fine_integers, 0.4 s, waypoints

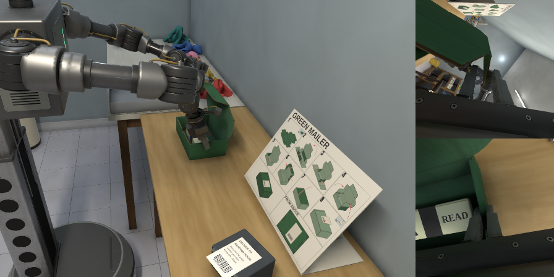R 595 -85 860, 34 2 -94, 4 -100 -1, 9. L 638 124 1027, 4 -100 0, 31 1 95, 26. Base. Camera 297 -1086 1529, 25 82 -52, 96 -26 5
59540,-8497,85957,-30818,-561,-5414,868,63778,12395,102672,15498,2804,-2152,2576,0,0,0

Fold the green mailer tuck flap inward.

58962,-8497,86634,-30837,-577,-5391,3168,63820,15682,102645,15502,2774,-2128,2576,0,0,-8
